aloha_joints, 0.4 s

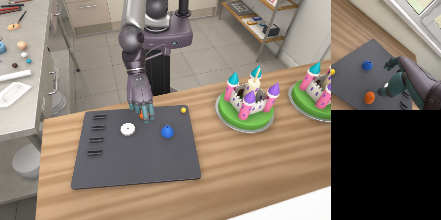R joints 14 30 2 93 26 24 -40, 631 -71 96, 0 0 -100, 99 11 0, 63, tips 15 8 125, 24 86 126, 6 86 125, -10 40 66, -21 39 60. Torso joints 657. Camera 1131 -51 678, -65 5 -76, 9 100 -1
[0.245, 0.526, 0.040, 1.624, 0.458, 0.411, -0.694, 0.65, 0.015, 0.008, 0.125, 0.024, 0.086, 0.126, 0.006, 0.086, 0.125, -0.010, 0.040, 0.066, -0.021, 0.039, 0.060, 0.657]

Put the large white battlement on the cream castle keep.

[0.439, 0.655, 0.124, 1.539, 0.521, 0.412, -0.888, 0.65, 0.015, 0.008, 0.125, 0.024, 0.085, 0.126, 0.006, 0.086, 0.125, -0.010, 0.040, 0.066, -0.021, 0.039, 0.060, 0.658]
